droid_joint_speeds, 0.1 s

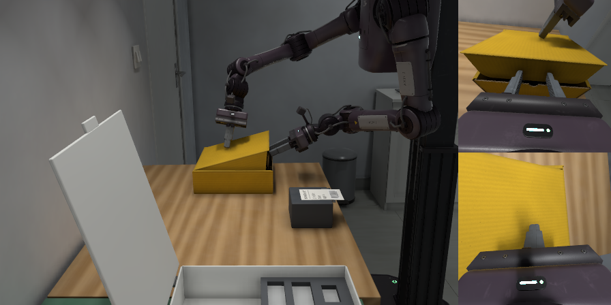R joints 63 23 -80 66 -56 -7 30, 581 -17 124, 15 43 -89, 99 1 17, 0. L joints -13 4 -58 93 60 -14 2, 418 -3 109, 90 4 -43, 4 -100 0, 50. Torso joints 842. Base. Camera 381 1472 554, 12 -95 -29, -99 -12 -3

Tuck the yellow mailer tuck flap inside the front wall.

[0.00, -0.04, -0.01, -0.07, 0.01, 0.02, -0.02, 1.00, 0.00, 0.00, 0.00, 0.00, 0.00, 0.00, 0.00, 0.55, 0.000, 0.000, 0.000, 0.00]
